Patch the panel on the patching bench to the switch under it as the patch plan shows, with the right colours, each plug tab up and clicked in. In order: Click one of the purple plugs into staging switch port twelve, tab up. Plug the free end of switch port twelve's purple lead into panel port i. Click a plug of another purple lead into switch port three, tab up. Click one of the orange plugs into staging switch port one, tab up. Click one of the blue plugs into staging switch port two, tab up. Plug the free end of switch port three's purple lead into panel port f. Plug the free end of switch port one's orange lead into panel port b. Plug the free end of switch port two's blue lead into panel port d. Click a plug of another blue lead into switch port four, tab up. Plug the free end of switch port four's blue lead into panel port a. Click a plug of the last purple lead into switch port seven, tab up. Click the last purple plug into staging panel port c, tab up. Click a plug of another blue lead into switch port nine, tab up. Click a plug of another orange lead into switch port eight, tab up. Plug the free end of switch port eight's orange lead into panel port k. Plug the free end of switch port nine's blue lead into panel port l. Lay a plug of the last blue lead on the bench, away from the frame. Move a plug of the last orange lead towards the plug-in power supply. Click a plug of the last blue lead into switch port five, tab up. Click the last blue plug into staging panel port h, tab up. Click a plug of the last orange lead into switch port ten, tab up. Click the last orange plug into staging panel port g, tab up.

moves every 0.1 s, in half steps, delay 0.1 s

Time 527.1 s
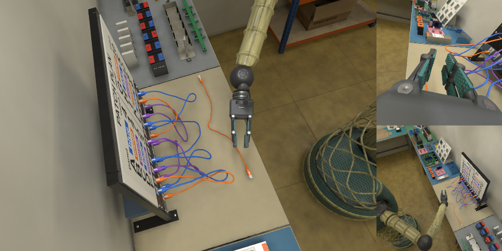C562 R522702337495534406400500505025e576642494

R536576462500462500500
R526564468500472500500
R516544478500482500500
R510526486500490500500
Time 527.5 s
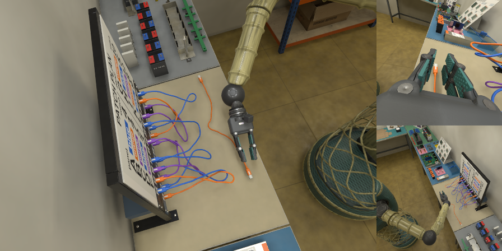C562 R529717330520534408402500479025e567651482

R504512494
R502506498
hold
R502500498
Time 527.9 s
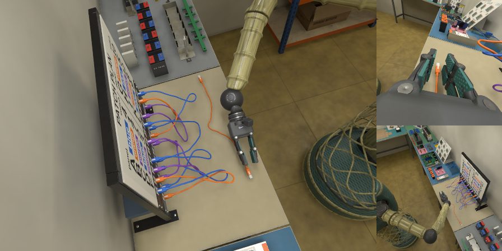C562 R529719329521534408403500478025e566652481

R502500498500498500500
hold
hold
R498506494502498500500
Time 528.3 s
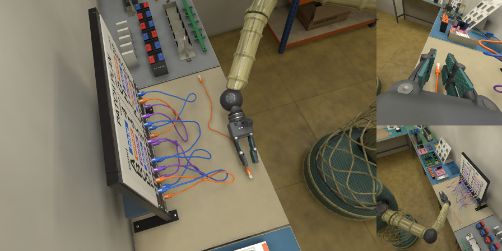C562 R529719329522534408403500477025e566652480

R498514488502494500500
R496524482500492500500e486520474
R496532480500492500500e486524472
R498528488500494502500e490520478
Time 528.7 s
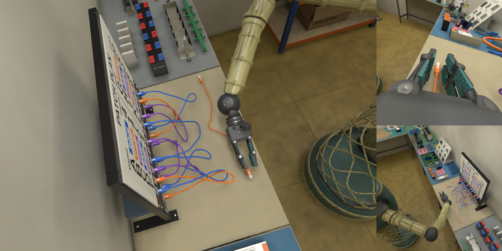C562 R528724326527534410404500472025e563655475

R500514494
R500508498
hold
R500500500
